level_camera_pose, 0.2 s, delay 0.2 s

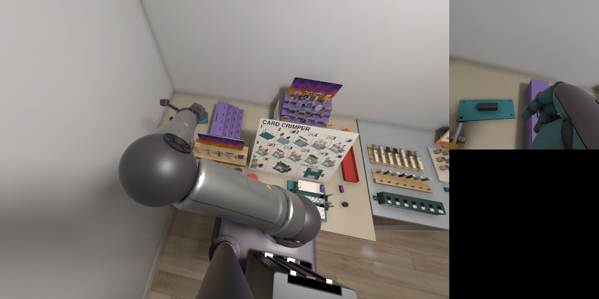R -151 649 467, -31 94 15, 44 0 90, 28, tips 15 17 124, 15 76 125, 6 43 75, -10 40 66, -21 39 60. Base. Camera 880, 0 90 43, 100 0 0
R462662367469594515544500590028t500500500i500500500m500500500r500500500l500500500 B500500500

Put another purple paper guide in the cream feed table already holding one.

R435678365459591511525500597027t500501500
